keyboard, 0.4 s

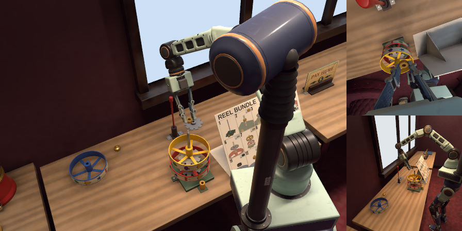R -4 919 976, 20 88 -43, 91 -1 41, 27. Base. Camera 1166, -5 68 73, 100 7 0

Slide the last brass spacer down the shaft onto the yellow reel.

> a8 r46 s70 q3 x26
